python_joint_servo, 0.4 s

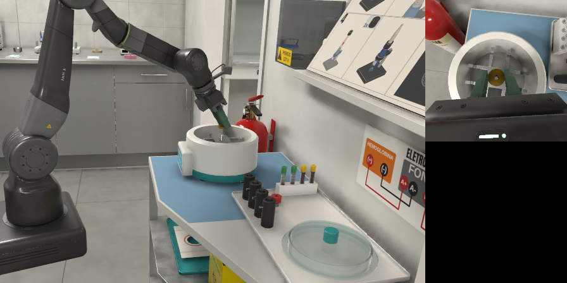R joints -6 25 90 -9 35 -165, 623 -24 161, 51 -4 -86, -5 -100 1, 31. Torso joints 407. Base. Camera -16 -1128 532, 45 83 -32, 88 -46 5
arm.servo_j([-0.108, 0.428, 1.573, -0.162, 0.614, -2.877])
arm.gripper.move(0.031)
torso.move(0.407)
base.move(0.000, 0.000, 0.000)

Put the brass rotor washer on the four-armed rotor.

arm.servo_j([-0.106, 0.441, 1.587, -0.143, 0.588, -2.896])
arm.gripper.move(0.023)
